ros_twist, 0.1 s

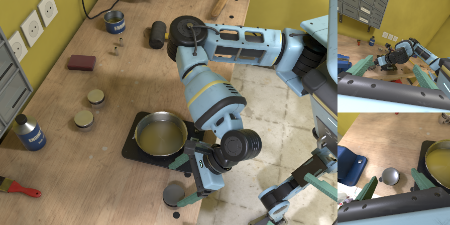R 516 -170 951, 62 -22 -75, -30 -95 4, 92. L 392 36 1134, 27 -96 -7, -94 -28 21, 110. Camera 704 128 1741, -28 -52 -81, -88 48 -1

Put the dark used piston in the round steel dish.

right_twist: {linear: {x: 0.006, y: 0.040, z: -0.016}, angular: {x: 0.07, y: -0.04, z: -0.09}}
right_gripper: {position: 0.094}
left_twist: {linear: {x: 0.000, y: 0.000, z: 0.000}, angular: {x: 0.00, y: 0.00, z: 0.00}}
left_gripper: {position: 0.110}
